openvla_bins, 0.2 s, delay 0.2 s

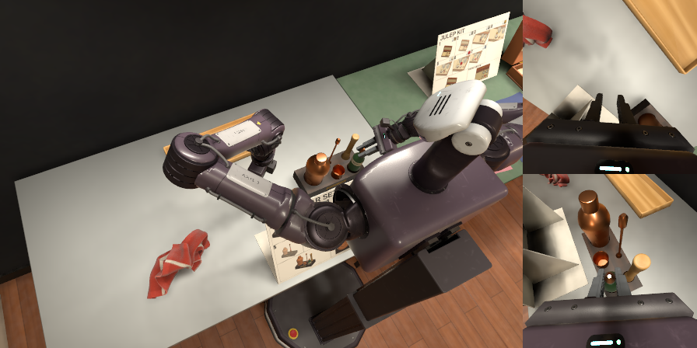R 362 -81 1313, -69 39 60, -10 -88 46, 18. L -6 9 1199, -6 48 88, 41 -79 46, 26. Base. Camera 1260, 6 -47 -88

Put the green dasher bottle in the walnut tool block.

127 133 137 128 128 128 20 128 128 128 128 128 128 60 128 128 128
